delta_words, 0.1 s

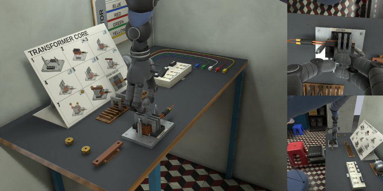R -21 488 853, 2 100 1, -55 1 -83, 0, tips 0 -11 159, 15 10 160, -15 10 160. Camera 1390, -2 46 89, 100 5 0

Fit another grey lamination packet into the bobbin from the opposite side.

R right 1 down 8 tipaway 0t500506496i500495497m500496498
